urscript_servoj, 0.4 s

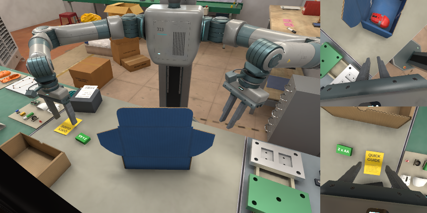R joints 87 62 -88 102 -91 89 -129, 584 -408 46, 0 0 -100, -19 -98 0, 92. L joints 91 55 -79 110 99 -92 7, 569 279 140, 3 -17 -98, -75 -66 9, 26. Torso joints 605. Base. Camera 1077 146 595, -76 -17 -63, -21 98 -1
servoj([1.5225, 1.0765, -1.5409, 1.7792, -1.5967, 1.5580, -2.2498]) # right
rq_move(73) # right
servoj([1.5873, 0.9674, -1.3788, 1.9131, 1.7214, -1.6012, 0.1158]) # left
rq_move(203) # left
set_torso([0.605])
set_base([0.000, 0.000, 0.0000])

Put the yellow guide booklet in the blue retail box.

servoj([1.5113, 1.0747, -1.5445, 1.7817, -1.6098, 1.5441, -2.2431]) # right
set_base([0.000, 0.000, -0.0002])
